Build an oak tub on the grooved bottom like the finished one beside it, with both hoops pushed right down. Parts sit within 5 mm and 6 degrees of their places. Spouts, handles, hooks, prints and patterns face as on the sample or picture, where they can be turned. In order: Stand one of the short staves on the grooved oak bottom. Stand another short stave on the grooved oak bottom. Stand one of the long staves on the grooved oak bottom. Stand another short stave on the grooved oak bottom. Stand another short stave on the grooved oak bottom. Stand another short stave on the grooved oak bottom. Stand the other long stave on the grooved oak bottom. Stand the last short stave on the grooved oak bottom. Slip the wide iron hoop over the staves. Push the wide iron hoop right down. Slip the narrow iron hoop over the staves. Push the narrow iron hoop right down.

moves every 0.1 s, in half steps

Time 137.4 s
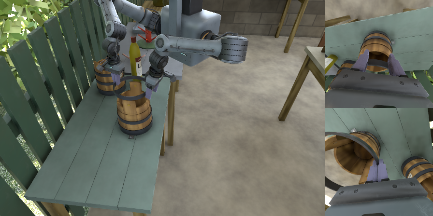C541 R437676505500600500411500545005e422584575 L484676481480598510455500411055e564595443

R500498500 L488500505
R506498497498498496500 L487498506
R513500494499498497510 L485496505501502503500
R513500494499498497508 L488496505
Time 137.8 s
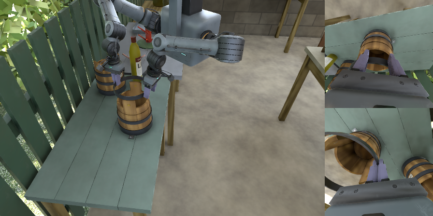C541 R437676505501600500411501545005e422585575 L482676482481598510455500411055e561594443

R517500491499498497515
R519500491
R517500491498498499515
R518502490 L490500506
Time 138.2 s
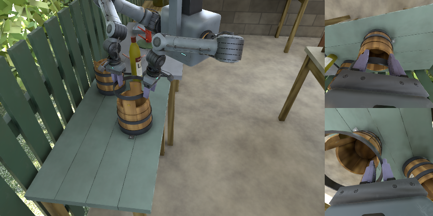C541 R439676504501600500410501544029e422585574 L481675482481598510455500411055e560594443

R514504492 L495504504
hold
hold
hold
R506500494 L488498505
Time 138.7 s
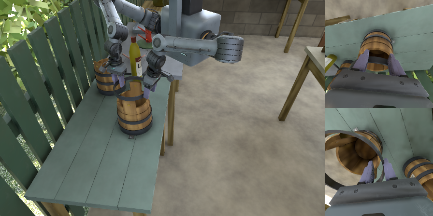C541 R440677503500600500410500544030e423585573 L482676482481598509455500411055e560594443

R506502494 L488500505
R506508494497500498500 L488508505
R509514493 L491514504
R510522494 L493520505501500505500
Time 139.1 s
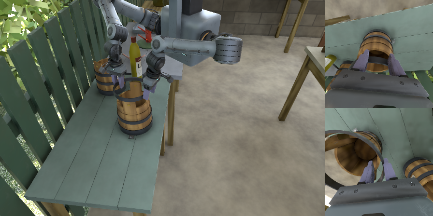C541 R440679503500600500411500545029e422586573 L481679482481598509455500411055e559595443

R510528494 L491526504
R510530494 L490530506
R510530494 L490530506
R510532494 L490528506
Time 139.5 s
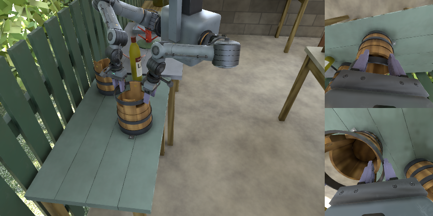C541 R440685503500600500411500545030e421590571 L481685482480598509455499411055e558599441

R510532494 L491530504e492512498
R510532494 L491530504
R510532494 L491528507
R510530494 L491528507
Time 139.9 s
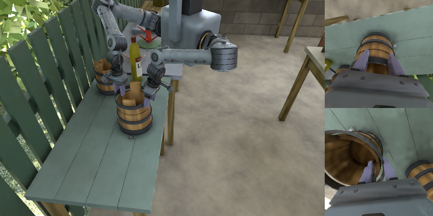C541 R440692503500600499411500545030e419594569 L481692482480598509455499411055e556602441

R510526494 L490524506
R510518494 L490516506
R510510494 L490506506
L491504504
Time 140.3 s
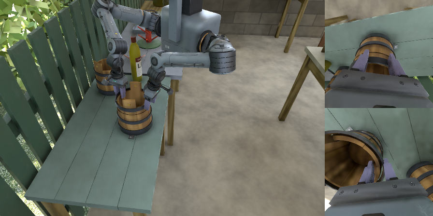C541 R440696503500600499411500545030e419596569 L481696482480598509455499411056e555604440

hold
hold
hold
R504502498499500497500 L496502500499500502500
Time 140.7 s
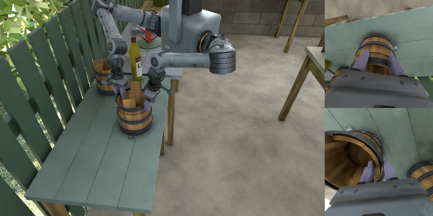C541 R440696503500600499411500545029e419596569 L481696482480598510455500411056e555604440

R497502501 L503502499
R496494502500502500500 L506496497500500500500
R498484503502502501500 L510488499
R501472503e509478505 L505474499
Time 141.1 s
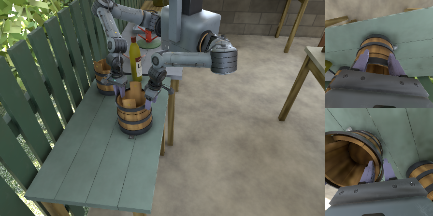C541 R439694504500600500411500545028e419595569 L483694482481598510455500411055e557604440

R502464501 L500468500
R506474497 L493478505
R510492494 L489494507
R509506496 L491506504
